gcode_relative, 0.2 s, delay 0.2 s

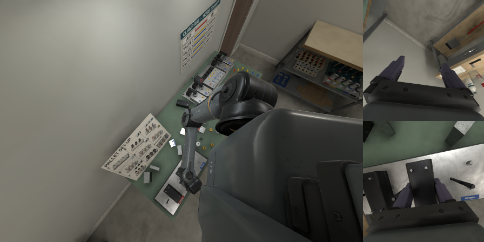R 140 -10 83, 25 -12 -96, -44 -90 0, 56. L 336 423 304, 36 22 -91, -14 97 18, 94. Base. Head -80 69. Camera 170 -55 997, 6 -36 -93, -98 -17 0

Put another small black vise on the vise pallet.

T1 G91 G1 X-0.4 Y0.0 Z-4.5 A0.0 B0.0 C0.0 S45.8
